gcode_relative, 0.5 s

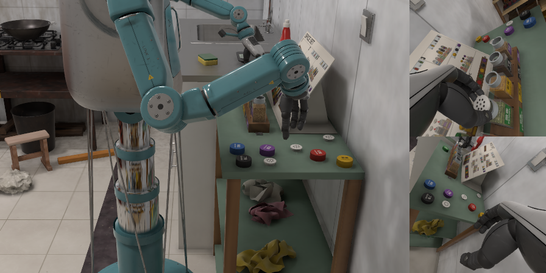R 422 -309 213, 0 0 -100, 50 86 0, 54, tips 15 12 124, 21 81 126, 4 81 125. L 408 382 138, 0 -1 -100, -64 77 -1, 30, tips 15 -23 124, 22 -68 125, 4 -68 126. Base. Camera 188 -1385 680, 2 91 -41, 100 -2 1

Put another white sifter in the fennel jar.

T1 G91 G1 X0.0 Y0.0 Z0.0 A0.0 B0.0 C0.0 S53.8
T2 G91 G1 X0.3 Y1.7 Z-4.5 A0.0 B0.0 C0.0 S16.4
T2 M100 (thumb) -2.0 19.3 5.3
T2 M100 (index) 1.1 -11.5 4.4
T2 M100 (middle) -0.5 -6.3 2.8
